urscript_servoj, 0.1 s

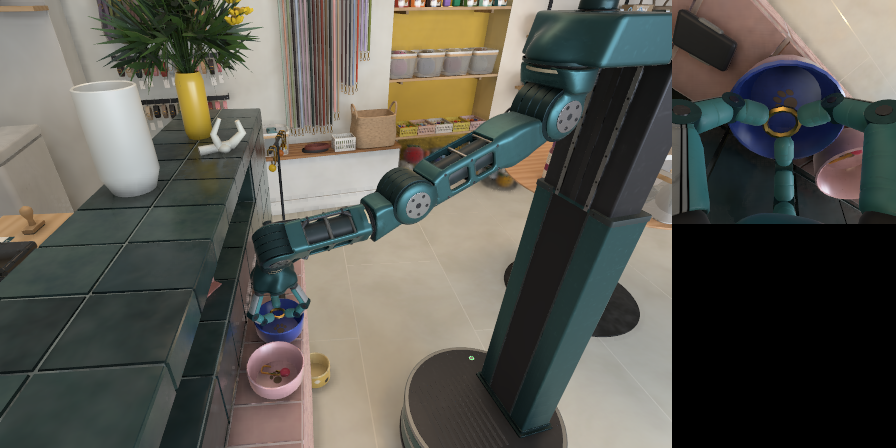R joints -9 63 26 -40 -93 -85, 655 17 44, -1 0 -100, -6 100 0, 29, tips 0 -24 136, 19 11 136, -19 11 135. Torso joints 638. Camera 686 635 642, -22 -83 -52, -97 26 0
servoj([-0.1516, 1.0909, 0.4493, -0.6939, -1.6146, -1.4835])
rq_move(205)
set_thumb([0.000, -0.024, 0.136])
set_index([0.019, 0.011, 0.136])
set_middle([-0.019, 0.011, 0.135])
set_torso([0.638])

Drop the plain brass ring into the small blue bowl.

servoj([-0.1509, 1.0936, 0.4432, -0.6914, -1.6101, -1.4807])
rq_move(231)
set_thumb([0.000, -0.020, 0.134])
set_index([0.014, 0.008, 0.133])
set_middle([-0.013, 0.008, 0.132])
